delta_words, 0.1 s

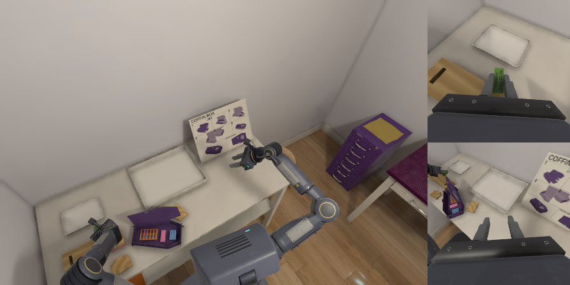R 127 994 726, -69 69 22, 31 0 95, 40. L -534 1231 474, -60 70 39, 55 1 84, 21. Base. Camera 1319, 2 76 65, 100 -3 0

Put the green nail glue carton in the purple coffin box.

R right 0 L right 65 up 2 near 12 cw 16 close 5 B500500500
